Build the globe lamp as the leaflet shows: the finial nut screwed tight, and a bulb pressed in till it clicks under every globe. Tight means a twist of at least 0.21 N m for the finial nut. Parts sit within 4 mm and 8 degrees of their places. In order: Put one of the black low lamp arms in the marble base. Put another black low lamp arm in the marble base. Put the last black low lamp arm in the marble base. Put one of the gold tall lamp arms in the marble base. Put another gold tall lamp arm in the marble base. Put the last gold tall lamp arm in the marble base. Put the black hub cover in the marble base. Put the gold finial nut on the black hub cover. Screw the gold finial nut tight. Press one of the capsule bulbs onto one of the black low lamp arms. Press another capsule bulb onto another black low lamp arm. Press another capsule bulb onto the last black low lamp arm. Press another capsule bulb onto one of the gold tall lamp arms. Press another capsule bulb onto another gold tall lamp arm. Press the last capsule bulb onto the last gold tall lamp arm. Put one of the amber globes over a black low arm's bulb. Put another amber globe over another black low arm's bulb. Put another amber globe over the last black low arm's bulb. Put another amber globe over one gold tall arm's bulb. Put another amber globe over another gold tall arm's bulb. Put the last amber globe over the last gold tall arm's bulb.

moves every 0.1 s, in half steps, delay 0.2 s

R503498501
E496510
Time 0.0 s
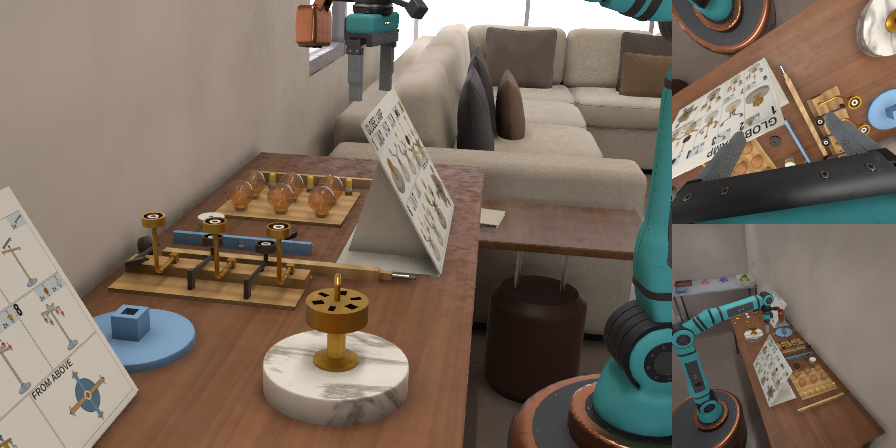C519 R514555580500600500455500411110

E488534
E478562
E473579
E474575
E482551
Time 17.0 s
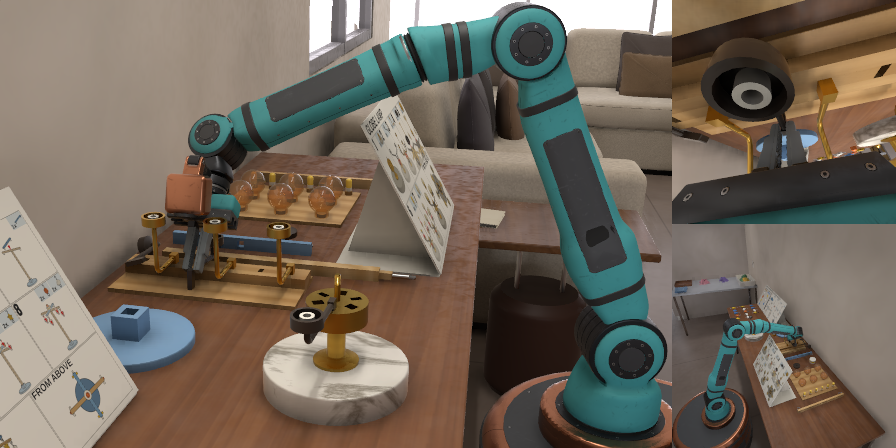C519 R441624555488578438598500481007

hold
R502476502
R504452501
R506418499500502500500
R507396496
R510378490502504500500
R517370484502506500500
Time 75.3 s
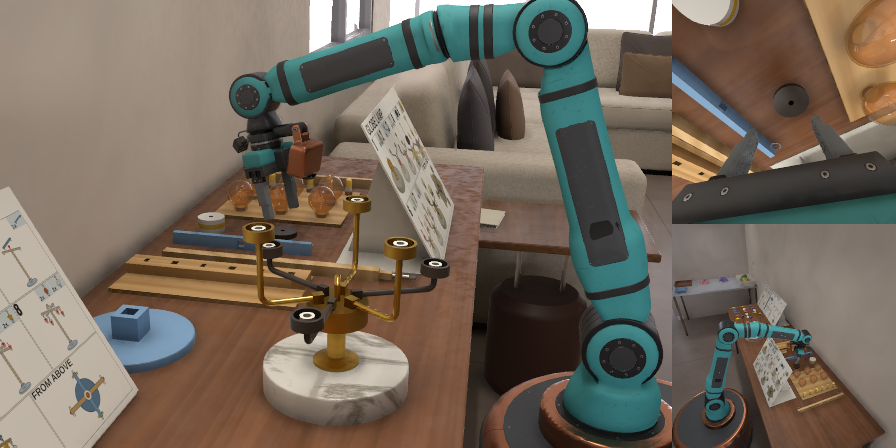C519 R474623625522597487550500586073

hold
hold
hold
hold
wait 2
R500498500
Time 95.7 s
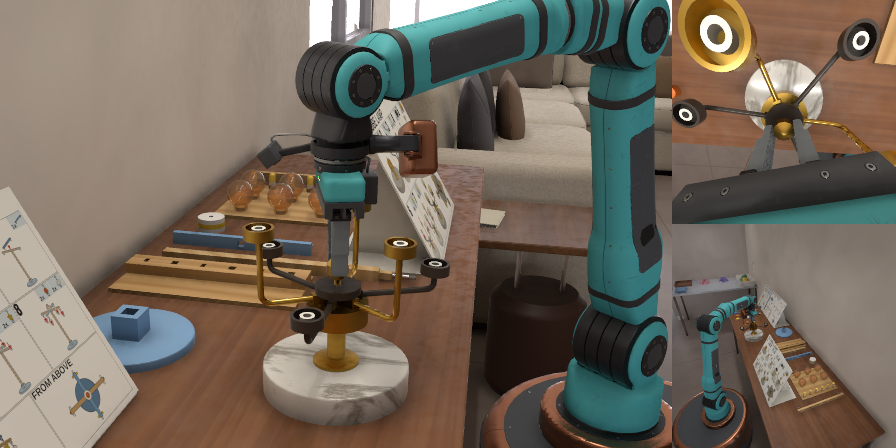C519 R501593481500600500489500599027

R502500500
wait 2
R502500500498544500500
R502500500498588500500
R502500500500620500500
R502500500498630500500
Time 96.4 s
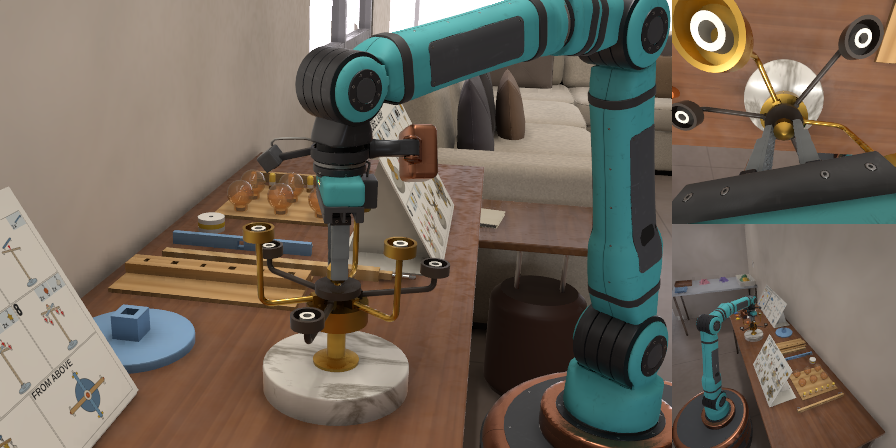C519 R501594481500600500501500600026

R502500499498632501500
R503500501498632501500
R503500500498632501500
R503500500499634502500
R502500501499634502500
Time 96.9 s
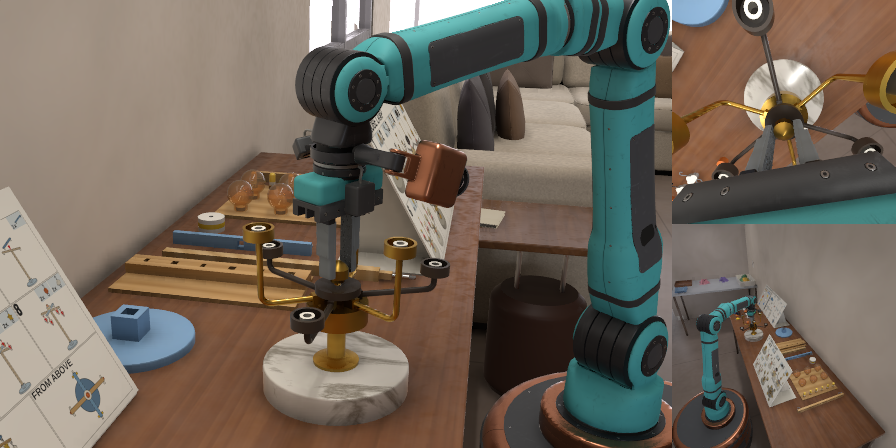C519 R501594481500600500582500557026

R502500501499634502500
R502500500500634502500
R502500500500634502500
R502500499499632502500
R503500501499632503500
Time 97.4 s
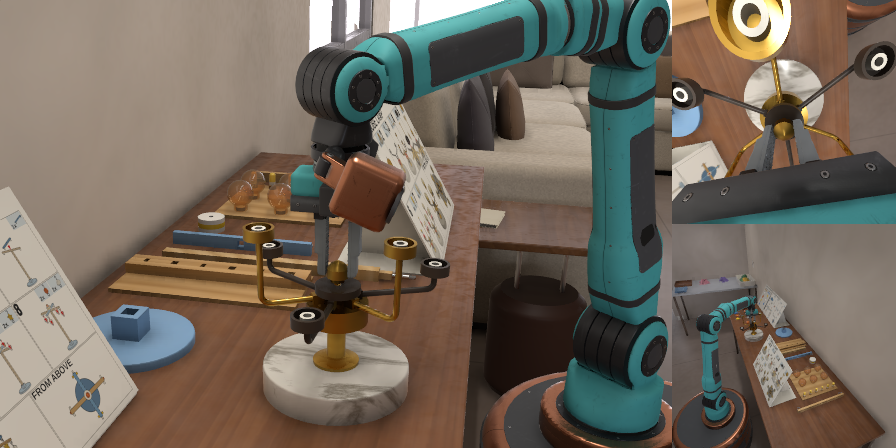C519 R501594481500600500593500462026

R501500502500632503500
R502500501500634500500
R502500501500634500500
R502500501502634501500
R502500500502634502500
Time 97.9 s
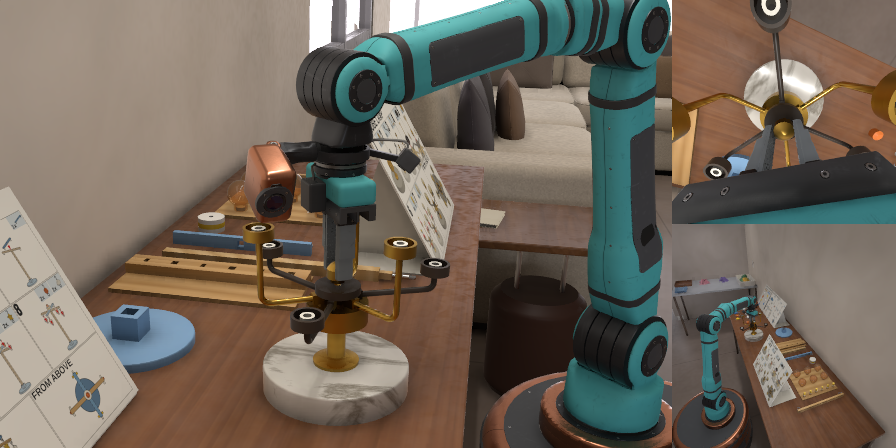C519 R501594481500600500520500402026

R502500500502634502500
R503500501502634499500
R503498501500632500500
R501498502500632500500
R502498501501632498500
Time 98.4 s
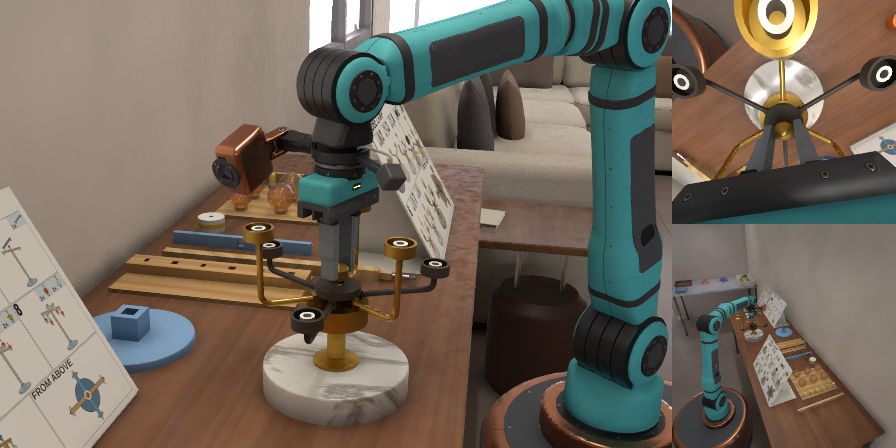C519 R501594481500600500429500430026

R502498501501632498500
R502498501502632501500
R502498500502632500500
R502498502500626498500
R503498501499590498500
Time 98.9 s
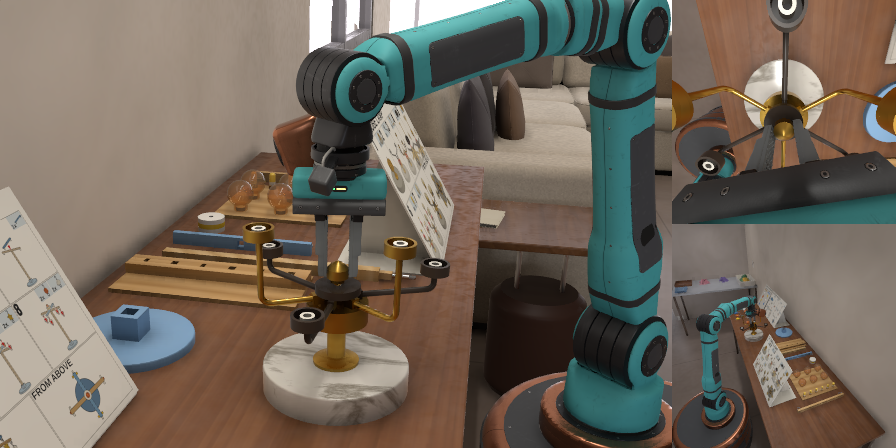C519 R501594481500600500402500521026

hold
hold
hold
hold
R503498500500500500511
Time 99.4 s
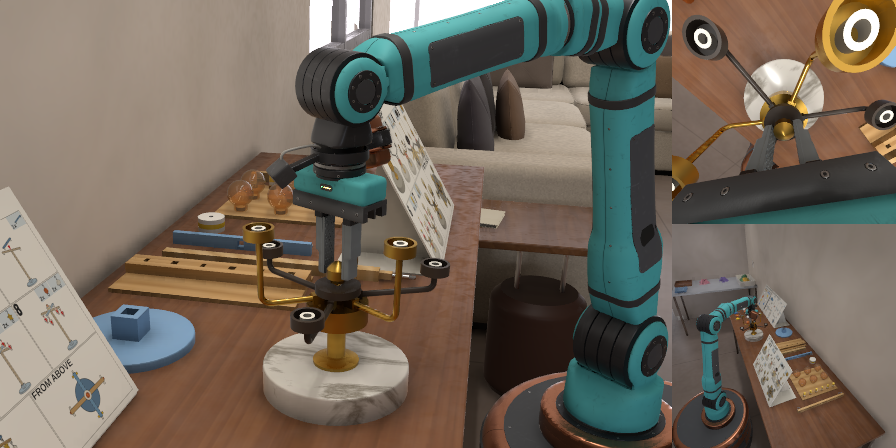C519 R501594481500600500424500565026

hold
hold
hold
R503498500500492500500
R503498500500454500500
R501498502500412500500
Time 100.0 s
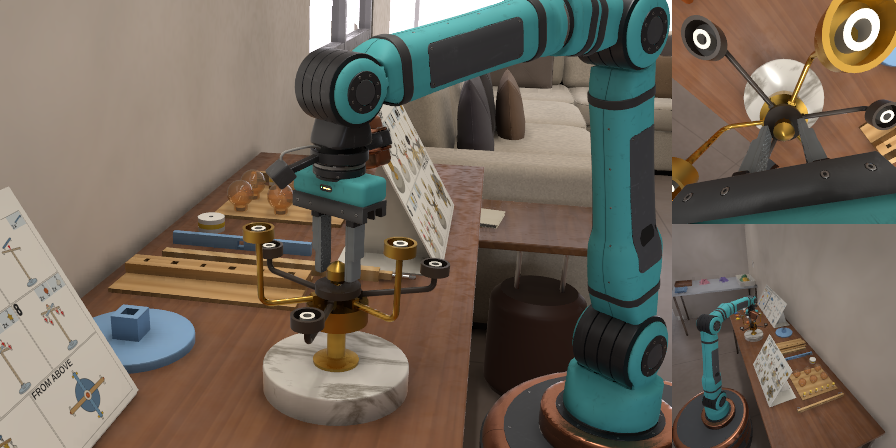C519 R501594481500600500424500564037

R501496502500380500500
R503496501500366500500
R504496501500362500500
R504496502498362502500
R502496500498362502500
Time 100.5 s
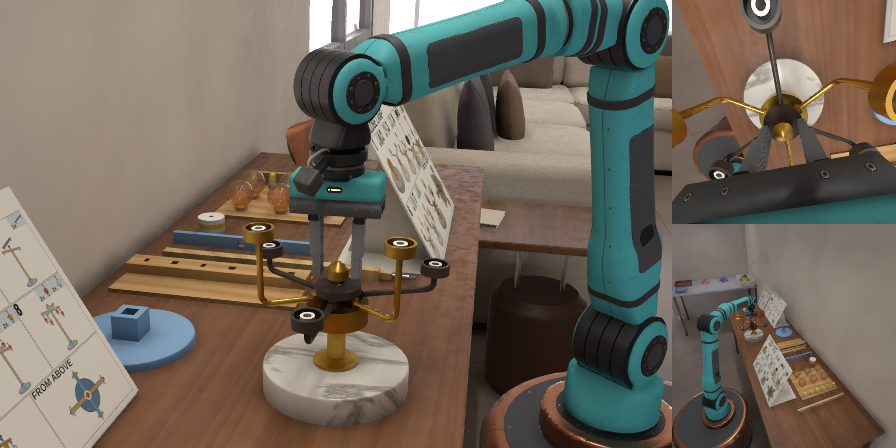C519 R500594481501600501400501498037

R502496501499362502500
R502498501500362500500
R501498501500364500500
R503498500498364501500
R503496501498364501500
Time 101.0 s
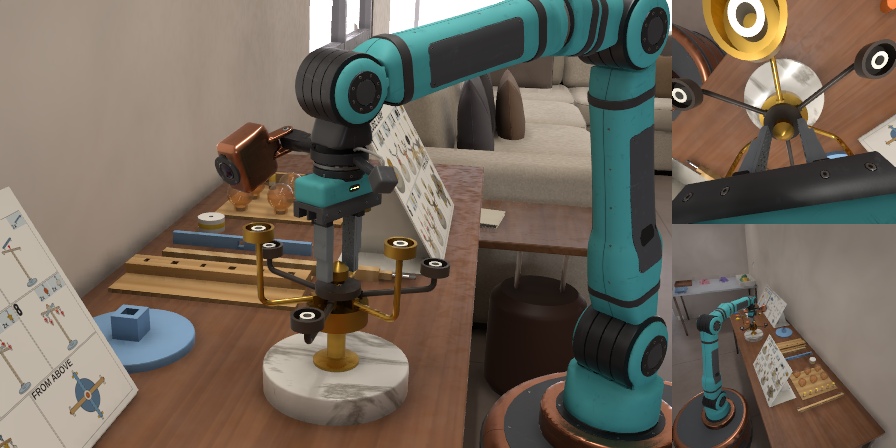C519 R501594481500600501451501413037

R504496501498362500500
R502498502498362500500
R502498500498362500500
R502498501500362500500
R503496500500362500500
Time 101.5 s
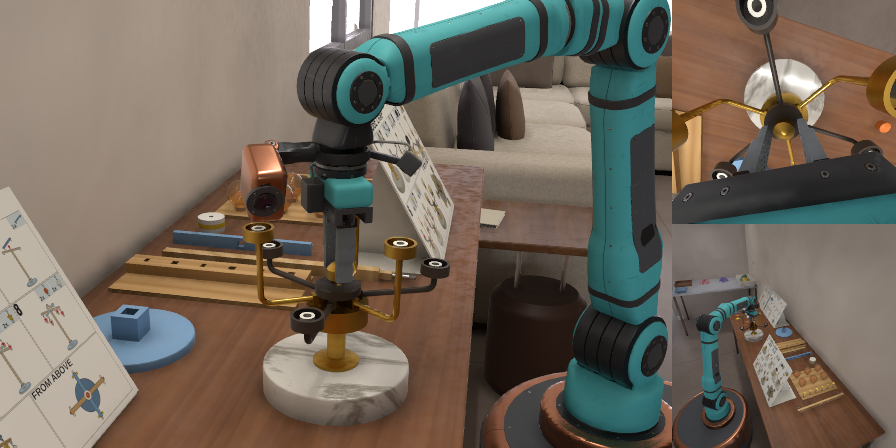C519 R501594481500600500549500413037

R503496500500364500500
R503496501499364498500
R503498501499364498500
R502498502500362498500
R502498500500362500500
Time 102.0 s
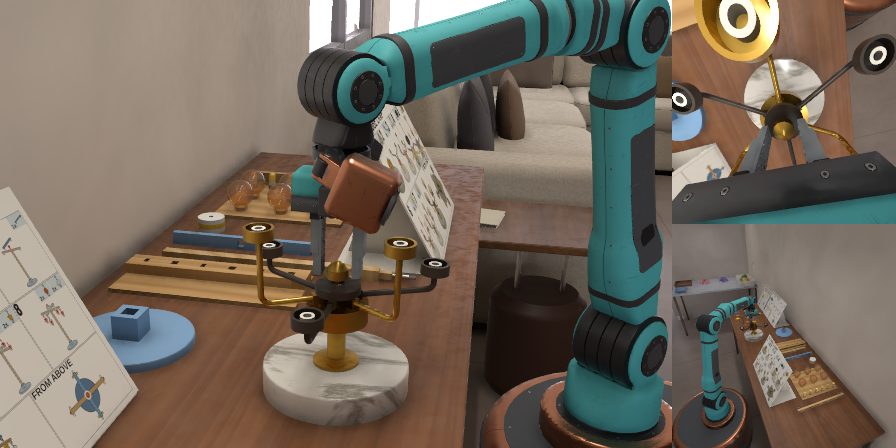C519 R501594481500600500600500496037

R502498501500362500500
R502498501500362500500
R502498501500362500500
R503496500500364500500
R503496501502364499500
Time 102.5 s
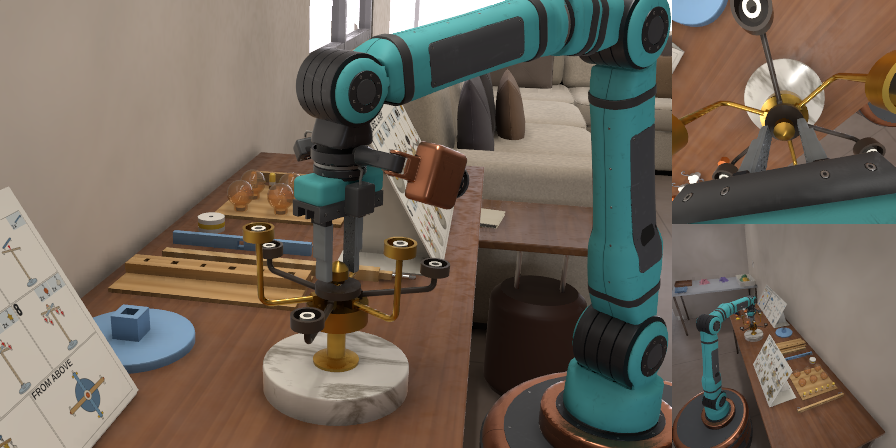C519 R501595481500600499554501584037

R502496501502370501500
R502500502502408502500
R504500501500452502500
R504500501
hold
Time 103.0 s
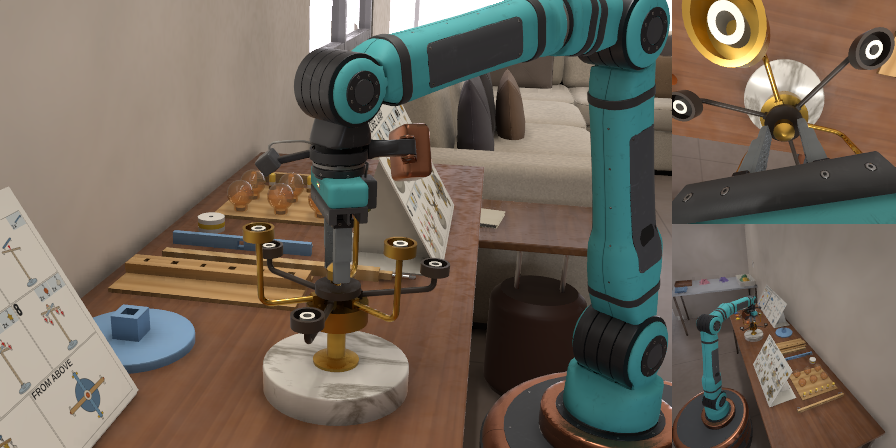C519 R500595481500600500469500595037

hold
R502498501500500500473
hold
hold
hold
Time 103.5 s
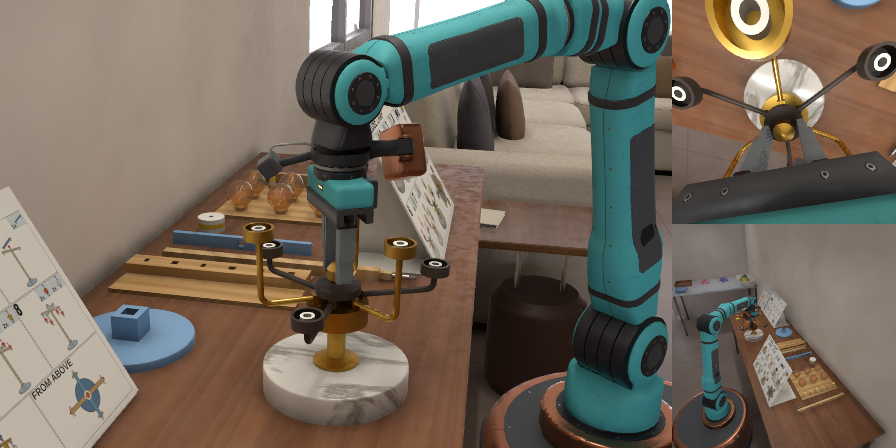C519 R501595481500600499466501594028

R502498501500508500500
R502498501500546500500
R502498501500590500500
R502498501500622500500
R502498500500634500500
R502498500500636500500
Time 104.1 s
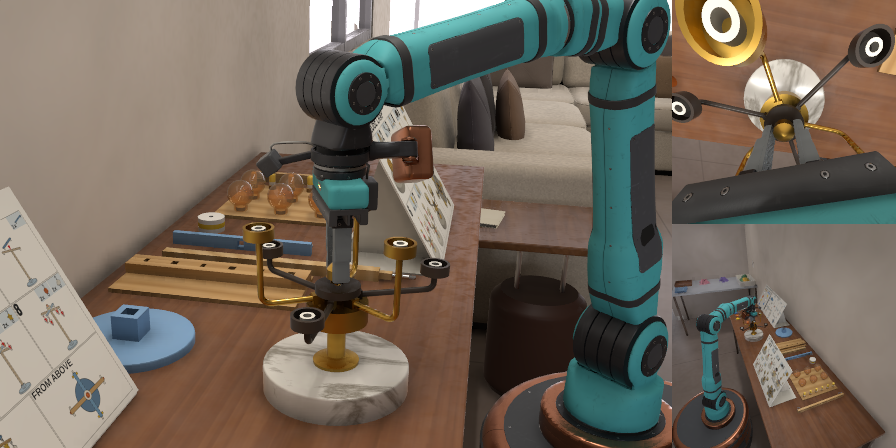C519 R501595481500600500498500600027

R502498501500636500500
R503498501500638500500
R503498500500638500500
R502498501500638500500
R502498501500638500500
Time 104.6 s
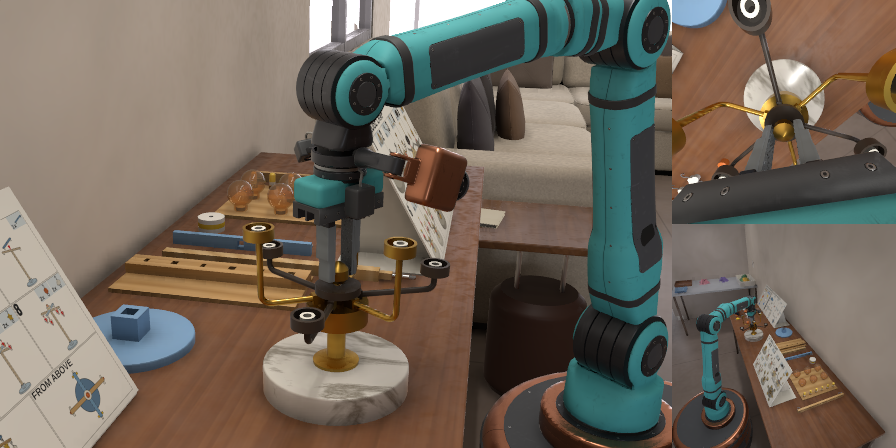C519 R501595481500600500584500554027

R502498501500638500500
R502496500500636500500
R502496502500636500500
R503496501501638502500
R503496501501638502500
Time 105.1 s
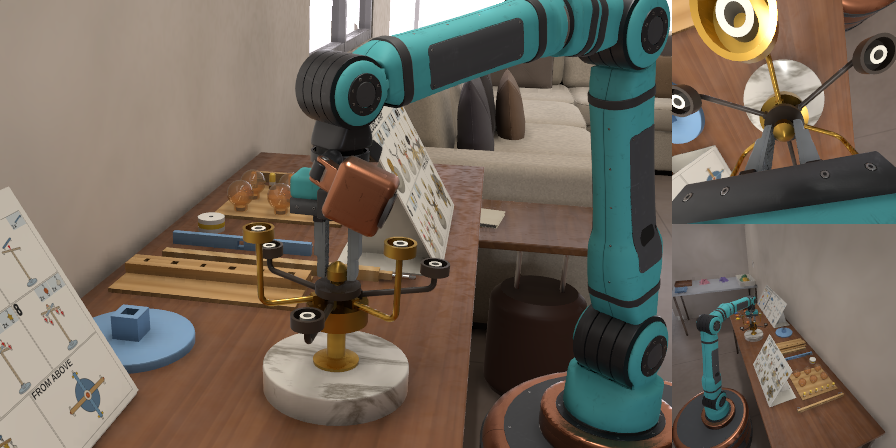C519 R501595481500600501590500456027

R503496500500638503500
R502496501501638503500
R502496501499638502500
R502496500500636500500
R502496502502636500500
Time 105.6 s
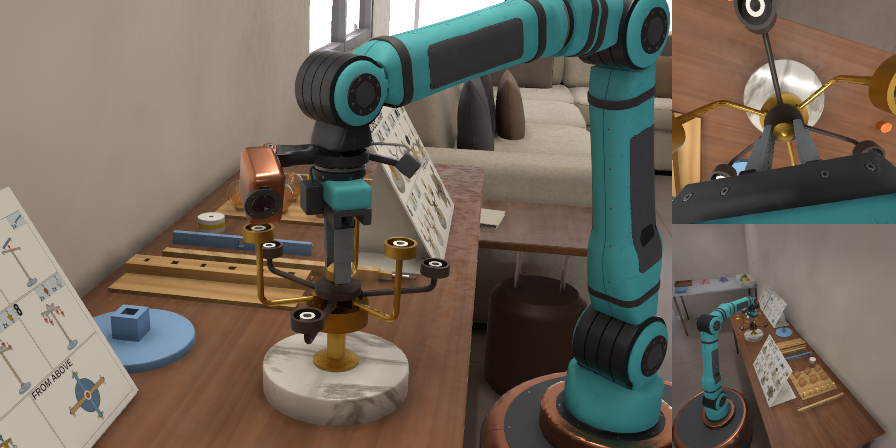C519 R501595481501600500508500400027

R502496501502638500500
R503496501503638501500
R503496500503638500500
R503496500500636500500
R502496501500638500500
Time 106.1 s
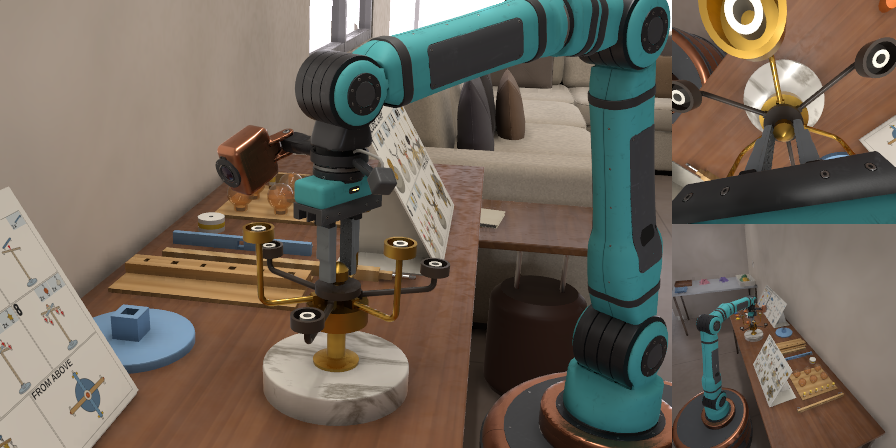C519 R501595481500600500419500441027

R502496501501638498500
R502496500500638498500
R502496502500630500500
R503496501500592500500
hold
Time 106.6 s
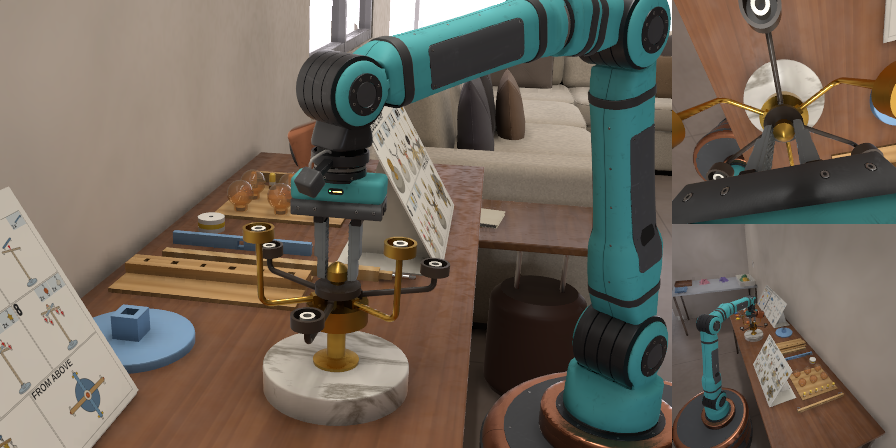C519 R501595481500600500408500539027

hold
hold
hold
hold
R503496500500500500510
hold
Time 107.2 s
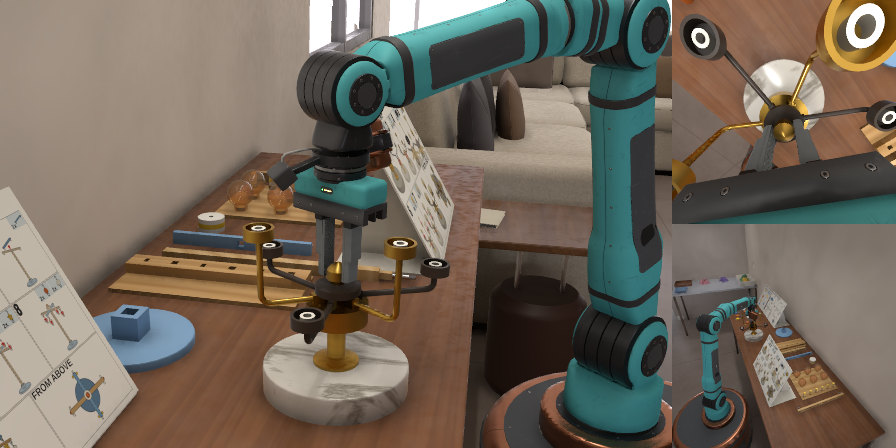C519 R501595481500600500423500564027

hold
hold
R503496500500476500500
R503496500500432500500
R503496500500392500500
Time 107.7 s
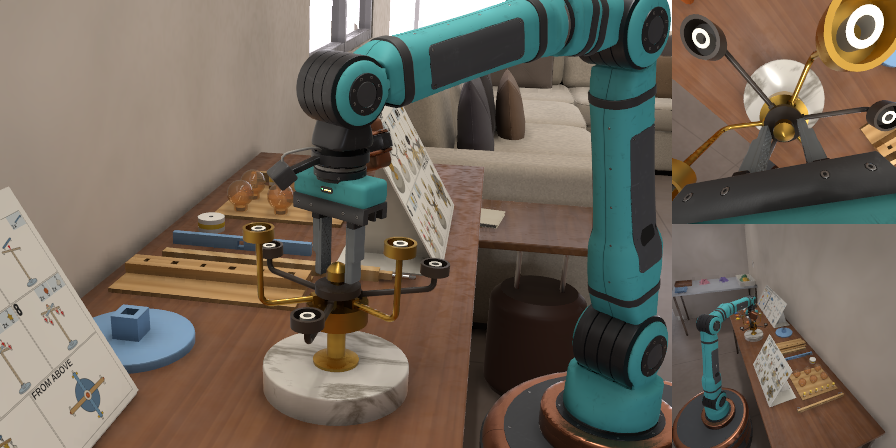C519 R501595481500600500422500562037

R501498502500372500500
R503498501500364500500
R502498502500362500500
R504496502500362502500
R504496501500362502500
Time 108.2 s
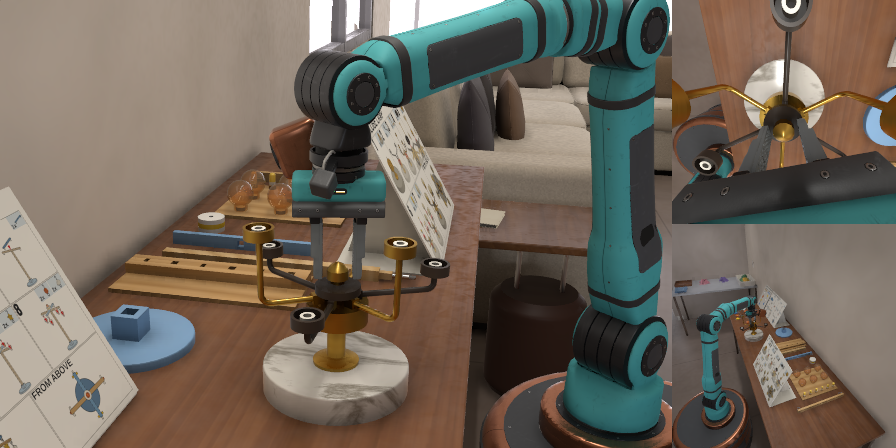C519 R501595481501600500403501477037

R504496502499364502500
R502498501500364500500
R501498501500364500500
R503498501498362501500
R503496501498362501500
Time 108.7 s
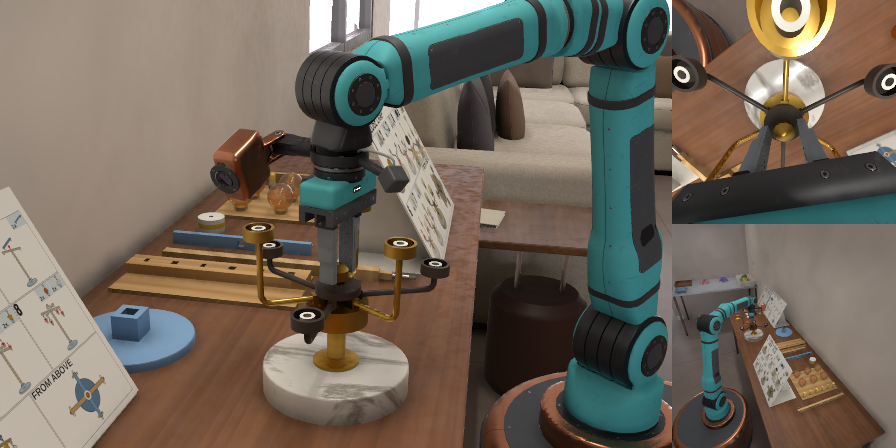C519 R501595481501600501469501405037

R502496502498362500500
R502496500500362500500
R502498501500362500500
R502498501498362499500
R502498501498364499500
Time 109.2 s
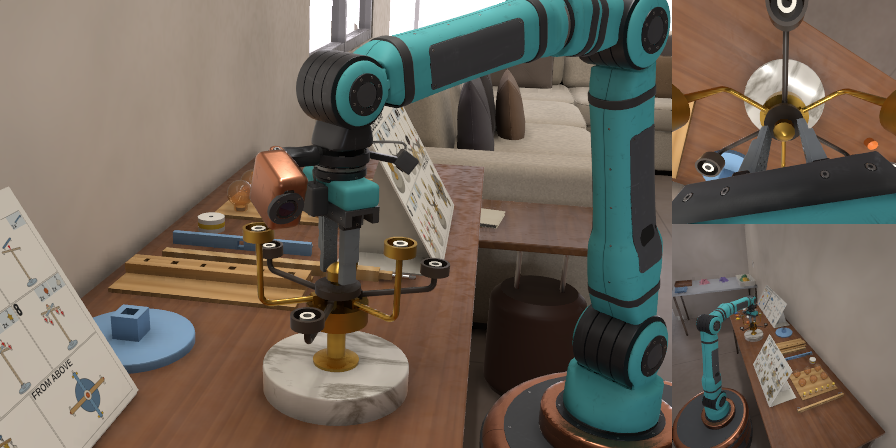C519 R501595481500600501566501425037

R503496500499364498500
R503496501500364500500
R502496501500362500500
R502498500500362500500
R502498500500362500500
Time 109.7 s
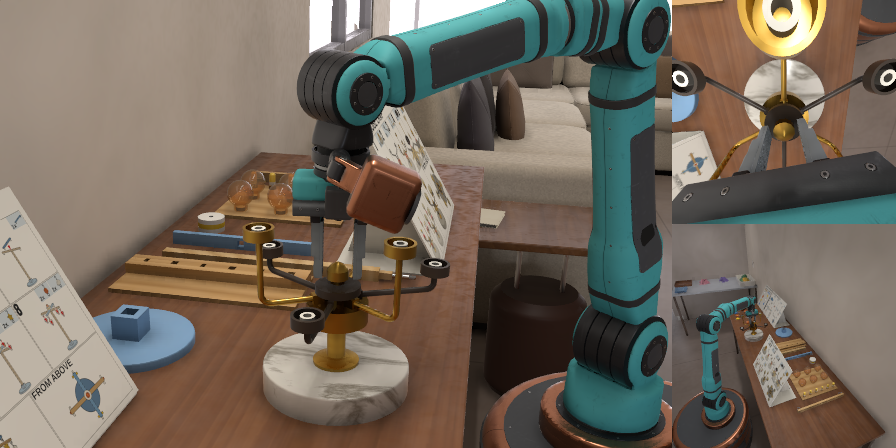C519 R501595481499600500599501517037

R502498501501362498500
R503498502501364498500
R503498500501364499500
R503496501501362502500
R503496501501362502500
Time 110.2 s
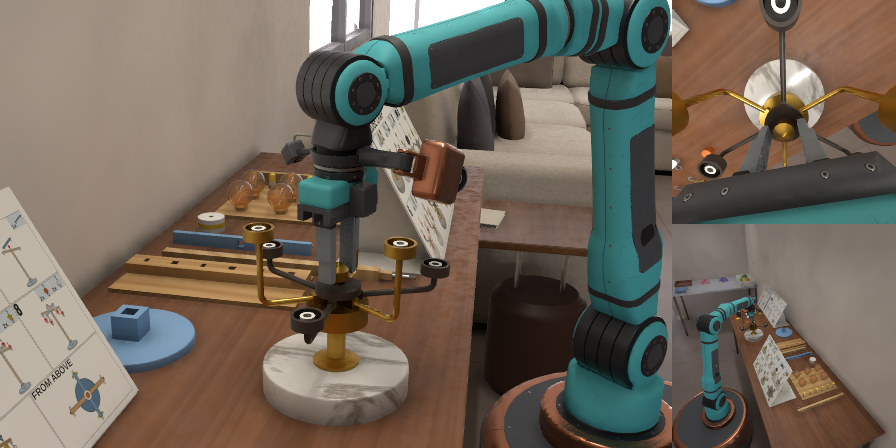C519 R501595481500600499537500593037

R504498501500386500500
R504500500500432500500
hold
R502498501
R502496501502498501500
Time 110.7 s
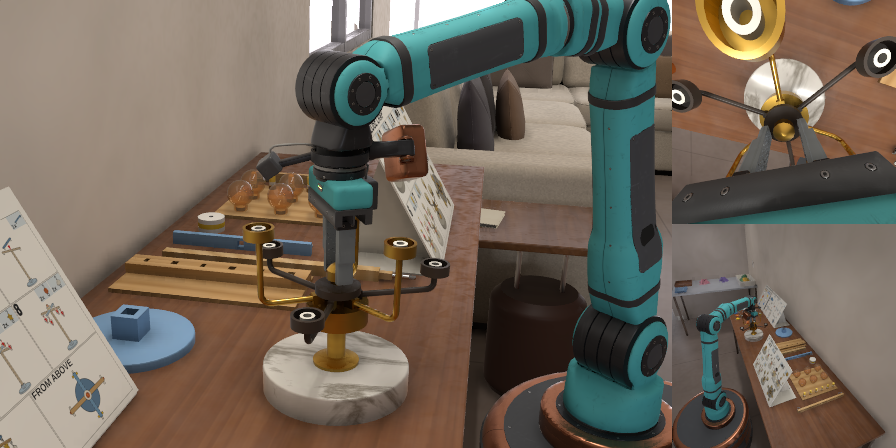C519 R501595481500600499467501594037

hold
R502498501500500500473
hold
hold
hold
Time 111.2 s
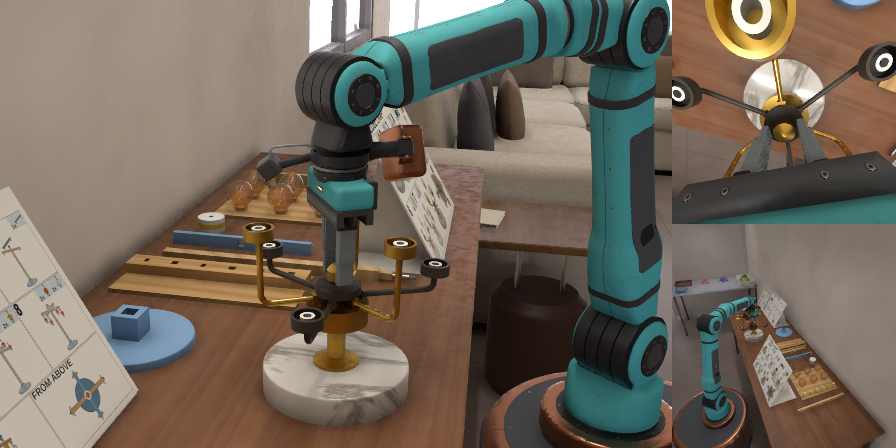C519 R501595481500600500466501594027

R504496501500524500500
R504496501500568500500
R504496501500608500500
R502496500500630500500
R502496500500636500500
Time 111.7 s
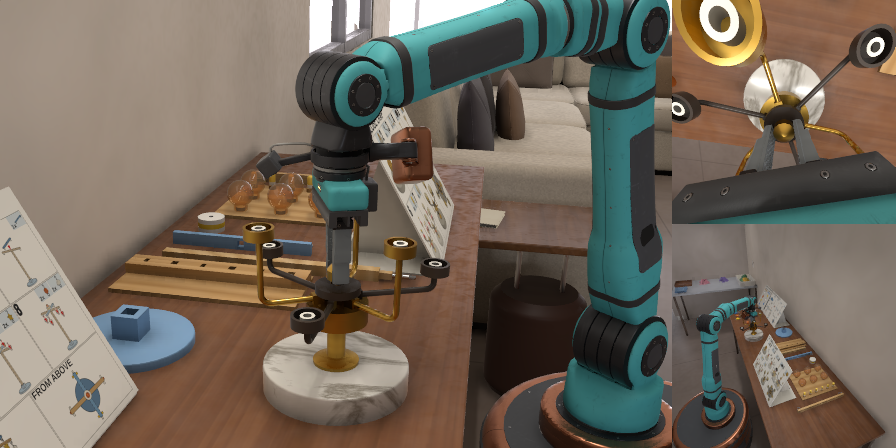C519 R501595481500600500498500600027

R502496502500638500500
R503496501500638500500
R503496501500638500500
R503496500500636500500
R503496499500636500500
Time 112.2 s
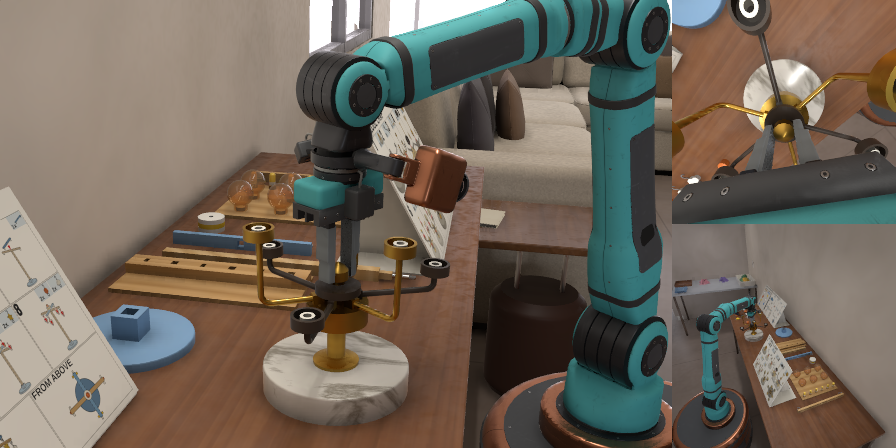C519 R501595481500600500584500554027

R502496501500638500500
R502496500500638500500
R502496500500638502500
R502496501499638502500
R503496501499638503500
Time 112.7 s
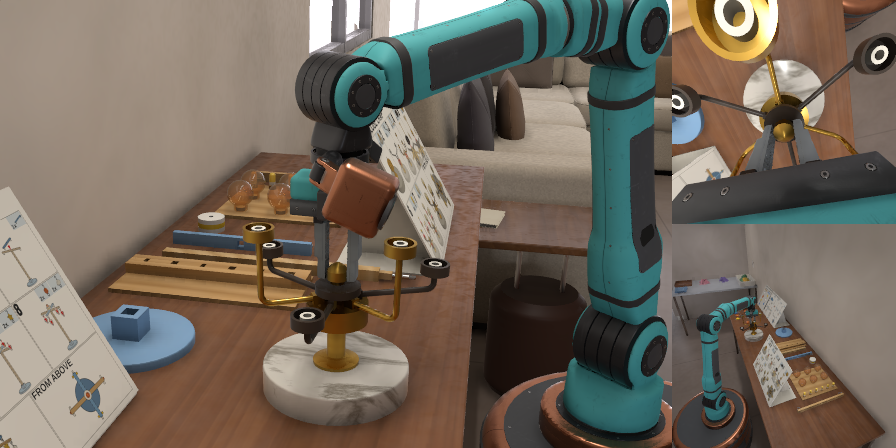C519 R501595481501600501590500456027

R503496500500638503500
R502496501502636501500
R502496501502636501500
R502496501502638501500
R502496500502638502500
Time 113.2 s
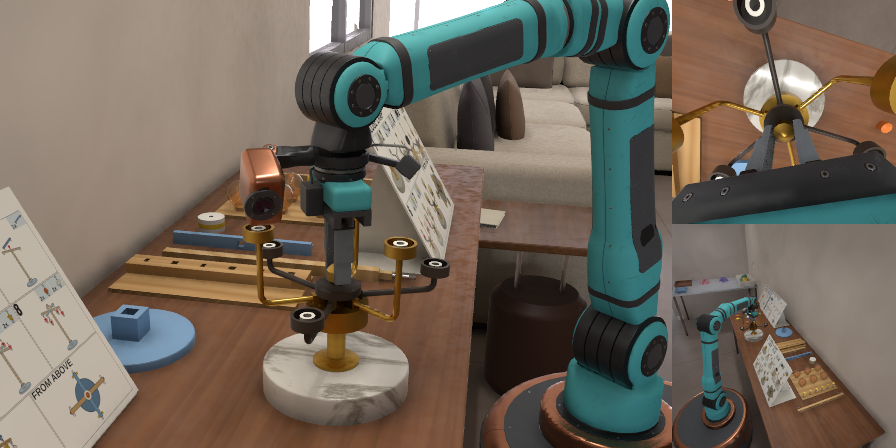C519 R501595481501600500519500402027

R502496502502638502500
R503496501503636501500
R503496501500638500500
R501496501500638500500
R502496501500638500500
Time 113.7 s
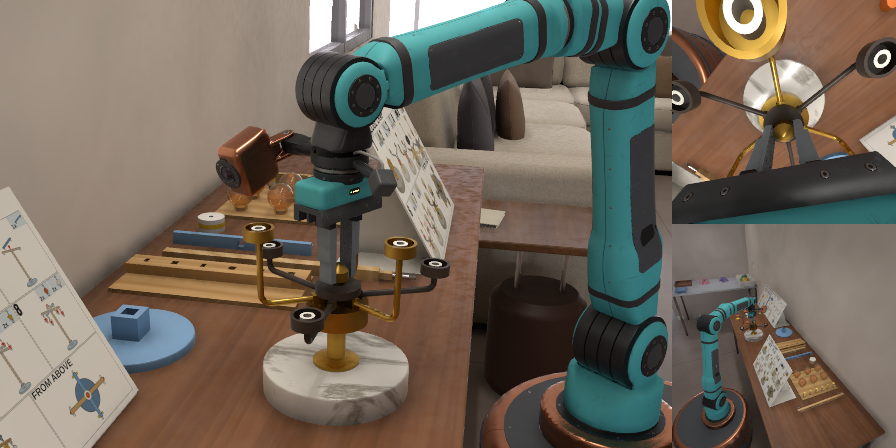C519 R501595481500600500419500441027

R502494501501636498500
R502494500500636498500
R502494502500638498500
R502494502500614500500
R503494501502570499500
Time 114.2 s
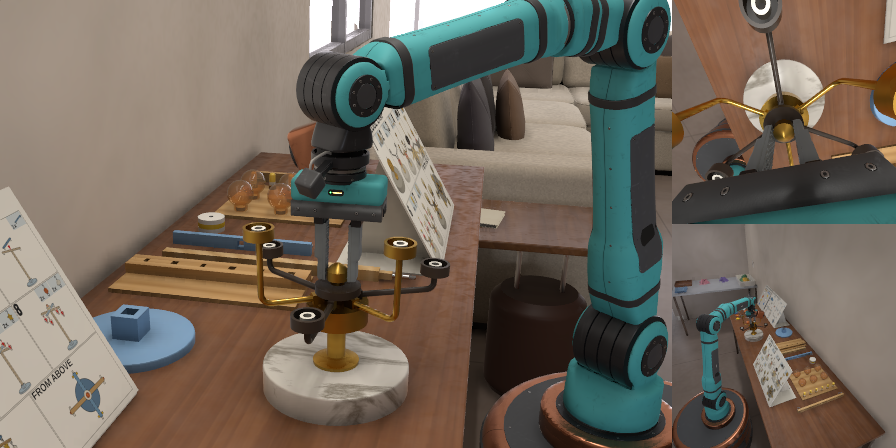C519 R501596481500600499408500539027

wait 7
R503492500
hold
hold
R504492502500500500511
hold
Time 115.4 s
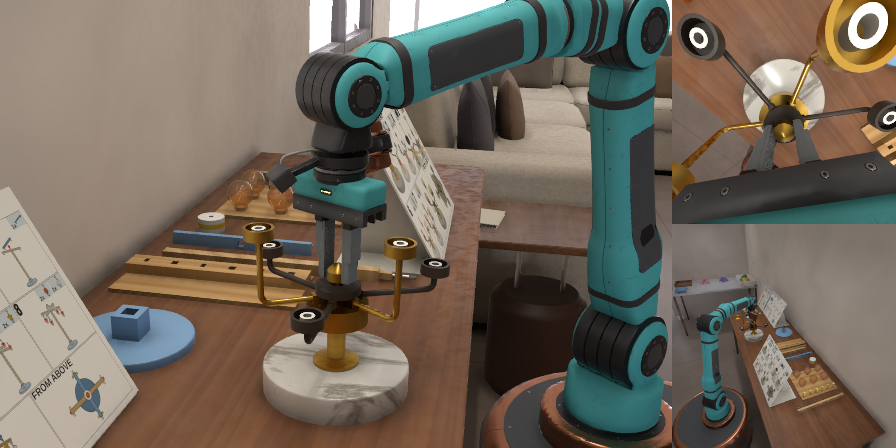C519 R501596481500600500424500565027

hold
hold
R500498500500476500500
R501498502500432500500
R503498500500392500500
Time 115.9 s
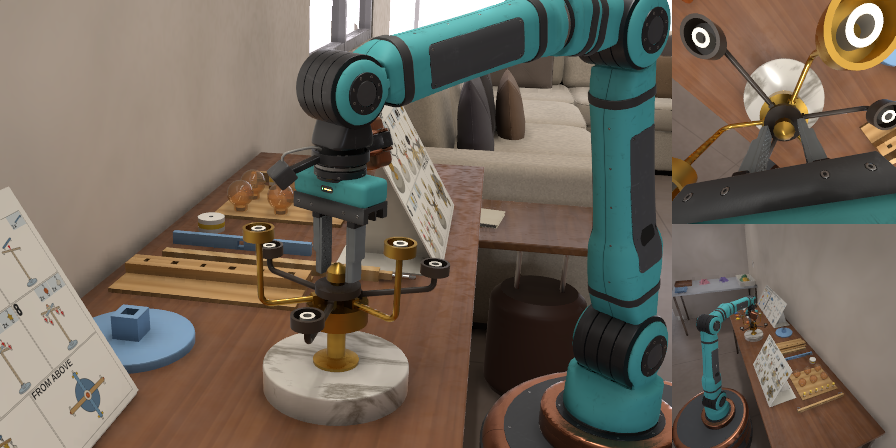C519 R501595481500600500422500562038

R503498501500370500500
R503496501498364501500
R502496502498362500500
R504496502500362500500
R504498501500364502500
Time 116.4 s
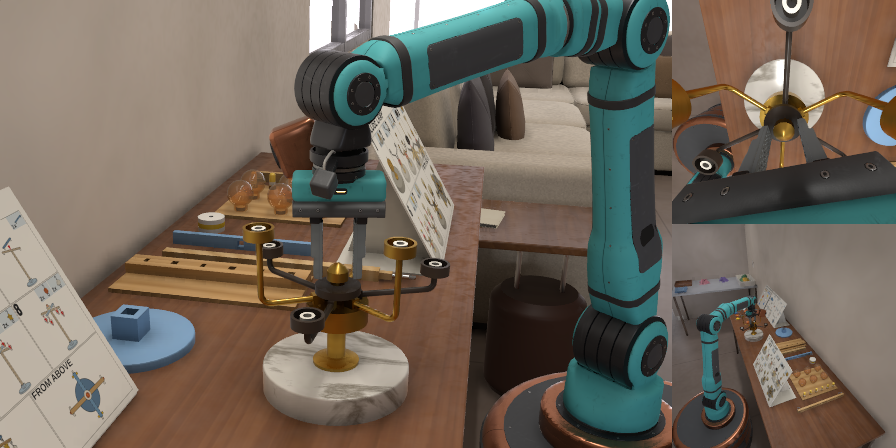C519 R501595481501600500403501477038

R503498499499364502500
R502496501499364502500
R501496501499362501500
R503498501498362501500
R503498501500362500500
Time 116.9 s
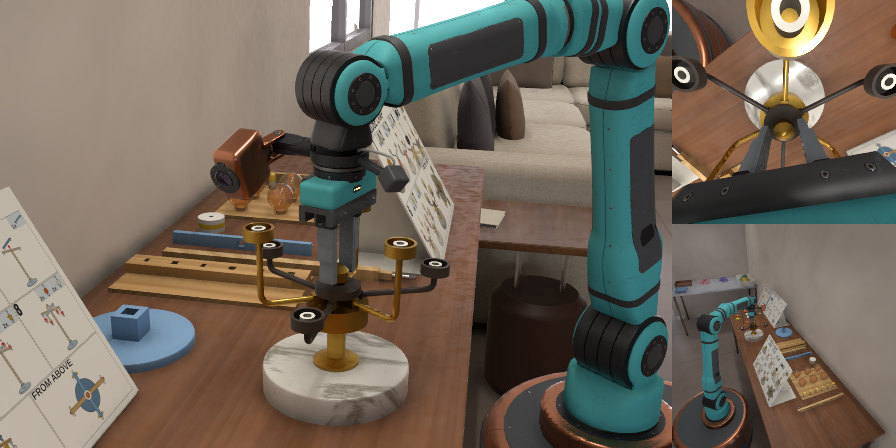C519 R501595481500600501469501405038

R502498502500362500500
R502496500500362500500
R502496501498362499500
R502496501498364499500
R502498501498364499500
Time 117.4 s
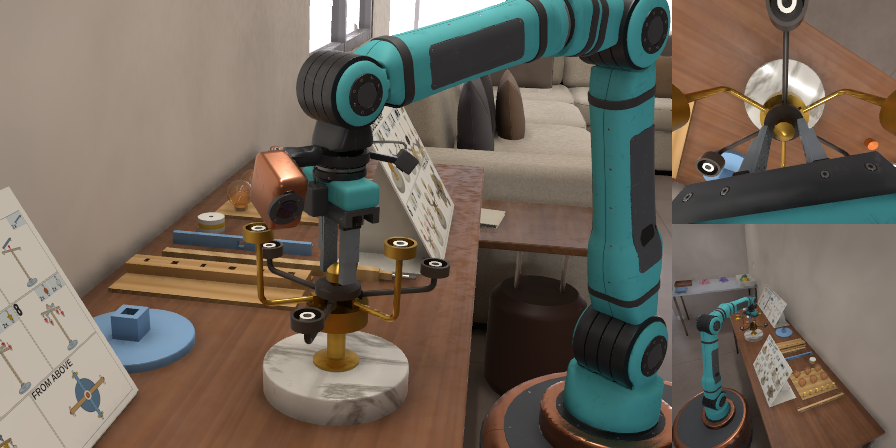C519 R501595481500600501557501418038

R503498500500364500500
R503498501500362500500
R504496501500362500500
R502496500500362498500
R502498500500362498500
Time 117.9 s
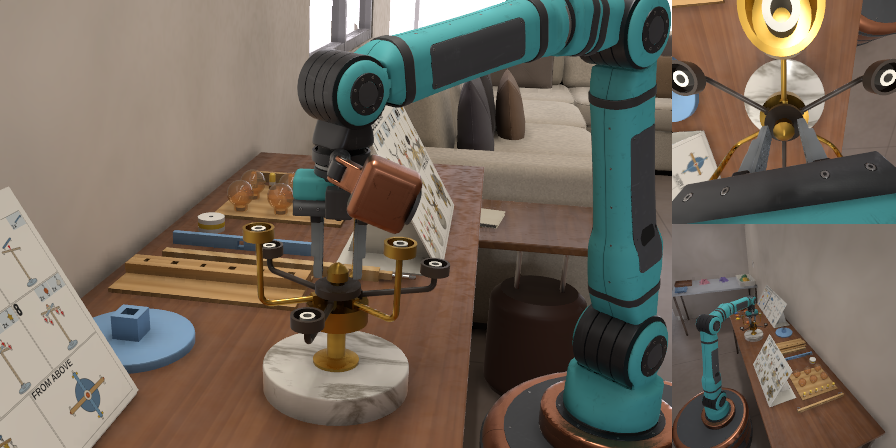C519 R501595481499600500599501517038

R502498501500362500500
R502498501500364500500
R503496500500364500500
R503498501503364501500
R503498501503362501500
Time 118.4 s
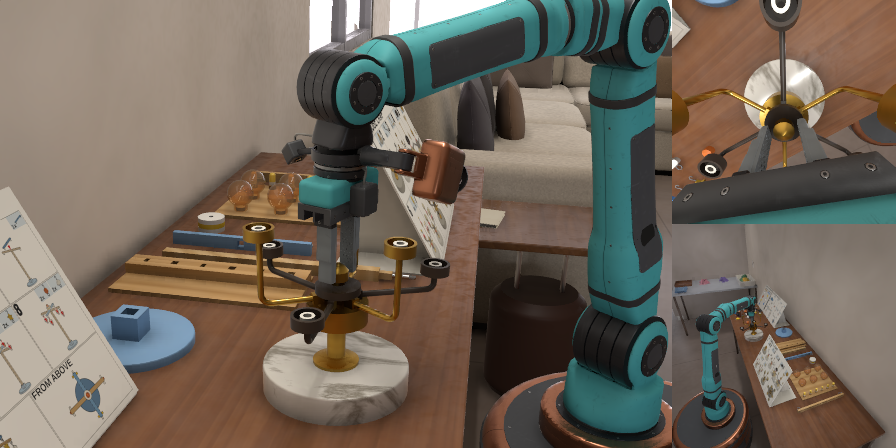C519 R501595481500600499537501593038

R504498501502386500500
R504498500500430500500
hold
R502498501
hold
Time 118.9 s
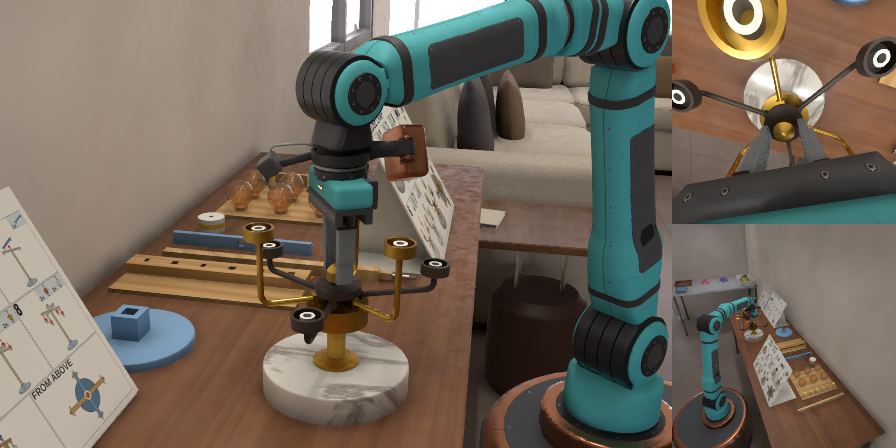C519 R501595481500600499467501594038

hold
R502498501500500500473
hold
hold
hold
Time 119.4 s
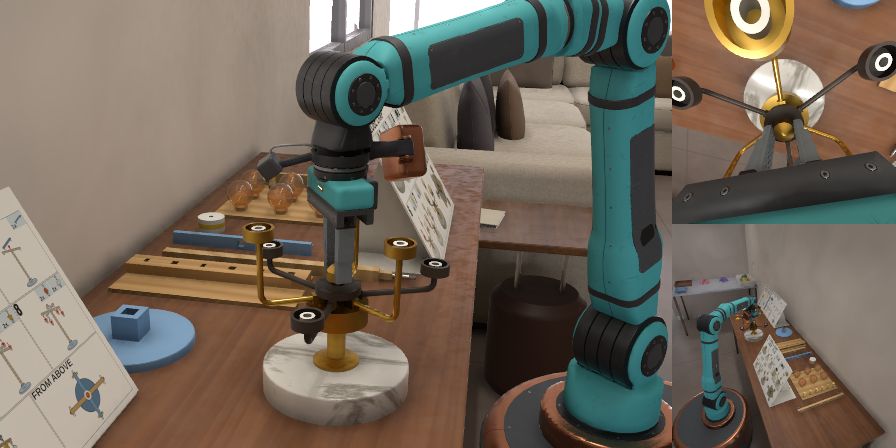C519 R501595481500600500466500594027

R502498501500526500500
R502498501500570500500
R502498501500608500500
R502496500500628500500
R502496500500634500500
R502496502500638500500
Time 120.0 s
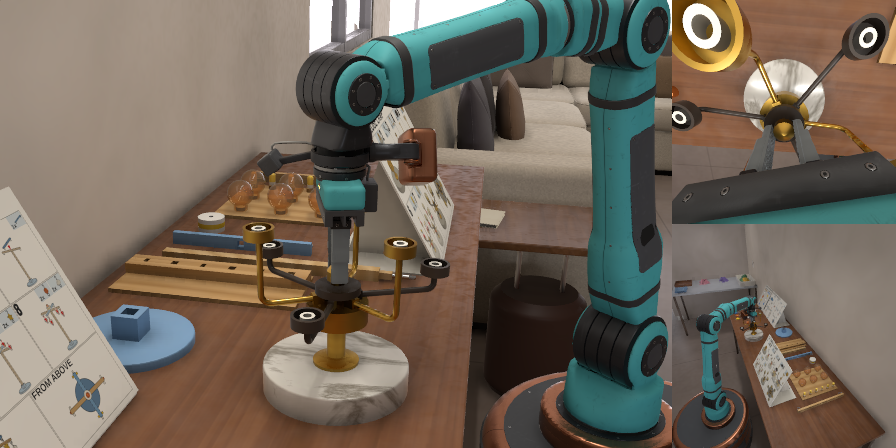C519 R501595481500600500508500600027

R503496501500638500500
R503496501500638500500
R503496500500638500500
R502496501500638500500
R502496501500636500500
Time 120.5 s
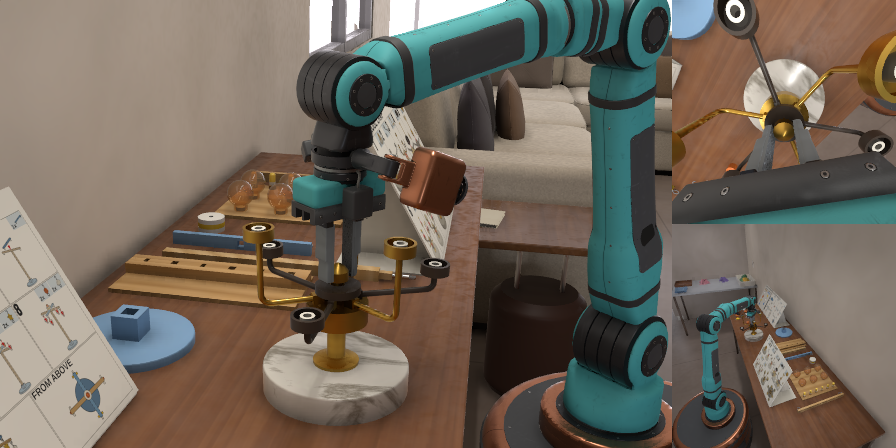C519 R501595481500600500589500545027

R502496500500636500500
R502496502500638500500
R502496501500638500500
R503496501498638501500
R503496500500638503500
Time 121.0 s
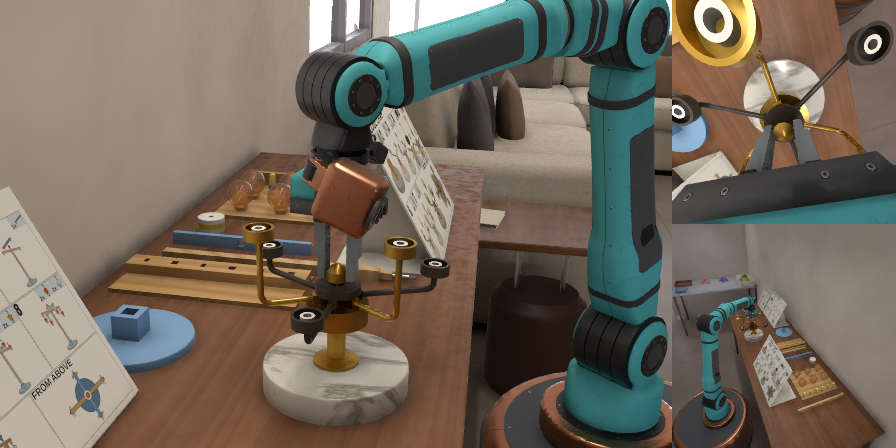C519 R501595481500600501585500447027

R503496500500638503500
R502496501500638500500
R502496501500636500500
R502496500500636500500
R502496502502636502500
